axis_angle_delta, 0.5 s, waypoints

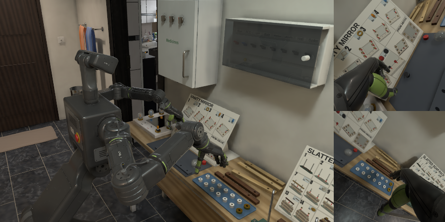R 322 -443 207, -1 0 -100, 100 -1 -1, 96, tips 15 -12 123, 21 106 124, 4 106 125, -13 107 122, -28 104 102. L 534 71 114, 0 1 -100, -85 52 1, 33, tips 15 -14 125, 15 -80 125, 6 -43 74, -10 -40 66, -21 -40 59. Base. Camera -329 -1118 831, 51 77 -38, 83 -56 0

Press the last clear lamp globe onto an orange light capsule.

right position: 0.0 0.0 0.0; thumb: 0.0 0.0 0.0
left position: -4.5 -19.1 -0.2; rotation: -0.83 -0.27 -0.49 0.1; thumb: 0.0 0.0 0.0; index: 0.0 0.0 0.0; middle: -0.1 0.0 0.0; ring: 0.0 0.0 0.0; little: 0.0 0.0 0.0
base: 0.0 0.0 0.0
